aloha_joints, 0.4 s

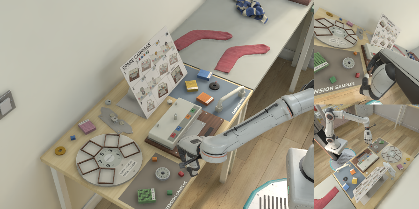R joints -31 20 93 -65 84 80, 626 180 70, 1 -2 -100, 54 -84 2, 16, tips 24 40 155, 25 93 156, 9 61 106, -14 57 93, -30 56 85. Torso joints 331. Base. Camera 576 1190 1391, 12 -71 -70, -98 -18 1
[-0.542, 0.357, 1.631, -1.135, 1.458, 1.390, 0.11, 0.024, 0.040, 0.155, 0.025, 0.093, 0.156, 0.009, 0.061, 0.106, -0.014, 0.057, 0.093, -0.030, 0.056, 0.085, 0.331, 0.000, 0.000, 0.000]

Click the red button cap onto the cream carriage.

[-0.498, 0.330, 1.747, -1.094, 1.140, 1.343, 0.12, 0.024, 0.039, 0.155, 0.025, 0.094, 0.156, 0.009, 0.062, 0.106, -0.014, 0.057, 0.094, -0.030, 0.056, 0.085, 0.331, 0.000, 0.000, 0.000]
